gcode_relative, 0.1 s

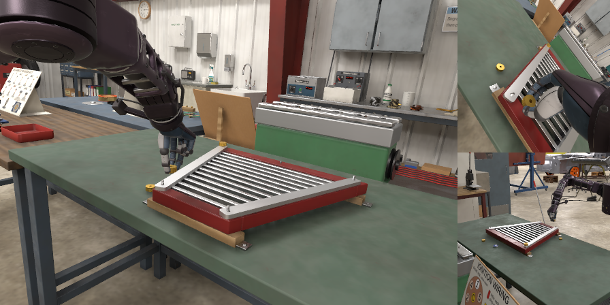R 514 -48 114, 0 0 -100, 64 77 0, 19, tips 13 22 104, 21 53 105, 6 53 105, -9 36 47, -18 35 42. Base. Camera 356 -693 335, 40 88 -27, 92 -39 7

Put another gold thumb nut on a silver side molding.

G91 G1 X-3.2 Y7.0 Z-1.7 A0.0 B-0.2 C2.5 S4.4
